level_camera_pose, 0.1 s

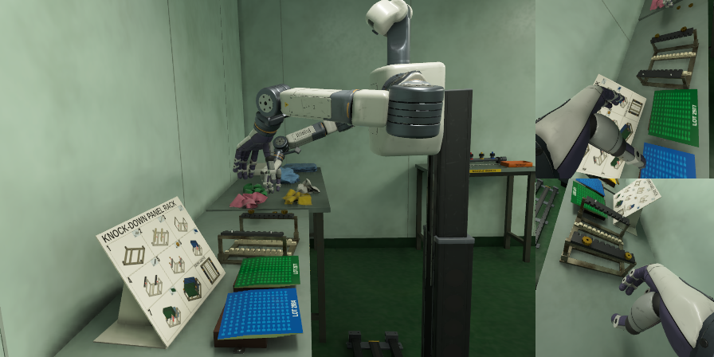R 14 335 1729, 2 100 -7, -57 -5 -82, 42, tips 15 18 125, 24 75 125, 7 76 126, -10 40 66, -22 39 60. L -27 162 1024, 0 100 1, 57 0 -82, 96, tips 15 12 123, 21 -106 124, 4 -106 125, -13 -107 122, -28 -104 102. Base. Camera 1336, -1 16 99, 100 5 0
R504584682502600493443495418042t500500500i500500500m500500500r500500500l500500500 L493540506500600501557500418096t500500500i500500500m500500500r500500500l500500500 B500500500

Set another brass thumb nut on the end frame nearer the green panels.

R509585697502600493433496426042r500501499
